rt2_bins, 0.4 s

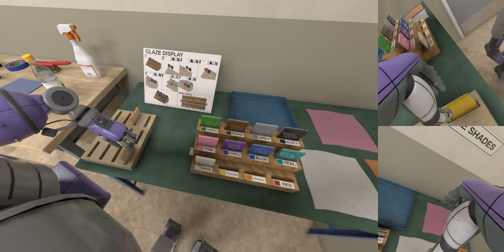R 501 -288 542, 0 0 -100, 100 0 0, 96, tips 15 -12 123, 21 106 124, 4 106 125, -13 107 122. L 228 371 114, 0 0 -100, -31 95 0, 32, tips 14 -24 124, 21 -70 125, 4 -71 125, -13 -71 121. Base. Head 28 52. Camera 138 35 543, 54 29 -79, 47 -88 0

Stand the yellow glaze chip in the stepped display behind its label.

0 128 128 128 128 128 128 0 128 128 128 128 128 128 128 128 128 128 128 128 126 129 103 126 129 127 171 128 128 128 128 128 128 128 128 128 128 128 128 128 128 128 128 128
